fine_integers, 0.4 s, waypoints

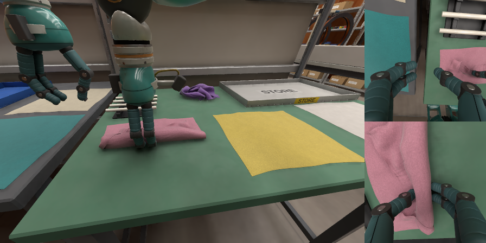R 439 28 22, 1 0 -100, -100 1 -1, 24, tips 0 -23 146, 12 18 147, -12 19 147. L 507 192 101, -2 -1 -100, 1 -100 1, 30, tips 0 24 146, 12 -23 147, -12 -23 146. Base. Head -9 31. Camera 197 -13 201, 84 -13 -52, -15 -99 0
43928,2816,2159,-22018,22310,-12,2411,0,-2302,14641,1151,1780,14750,-1151,1859,14743,50715,19222,10112,31331,110,-330,3048,0,2442,14562,1152,-2313,14661,-1151,-2319,14649,0,0,0,-1491,5486

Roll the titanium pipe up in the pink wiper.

42117,2806,2230,-22034,22315,-7,935,0,-748,14084,1151,719,14389,-1151,719,14391,50700,19224,10084,31331,107,-335,3062,0,2419,14529,1152,-2326,14686,-1152,-2334,14642,-13,-11,1,-1490,5480
